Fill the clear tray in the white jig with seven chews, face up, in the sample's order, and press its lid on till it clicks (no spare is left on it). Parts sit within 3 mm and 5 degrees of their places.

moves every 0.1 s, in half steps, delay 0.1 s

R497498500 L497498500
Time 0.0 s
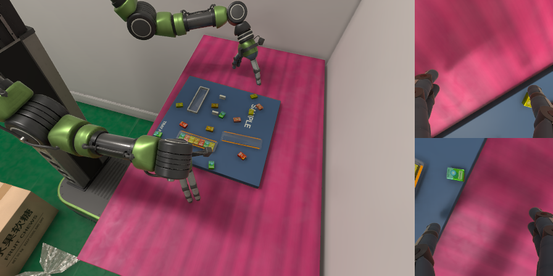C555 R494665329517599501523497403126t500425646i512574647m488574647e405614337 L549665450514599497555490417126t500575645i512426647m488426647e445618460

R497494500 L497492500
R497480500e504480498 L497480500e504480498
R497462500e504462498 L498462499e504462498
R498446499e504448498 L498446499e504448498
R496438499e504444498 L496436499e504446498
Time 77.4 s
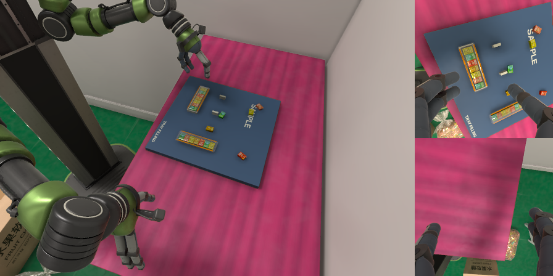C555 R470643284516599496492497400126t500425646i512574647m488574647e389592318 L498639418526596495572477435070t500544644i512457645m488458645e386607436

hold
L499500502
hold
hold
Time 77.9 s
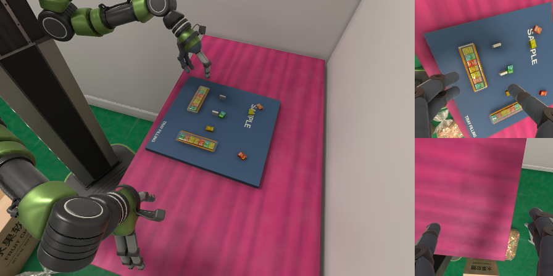C555 R471643284516599496492497400126t500425646i512574647m488574647e389592318 L498639418526596495572477435070t500544644i512457645m488458645e386607436

done
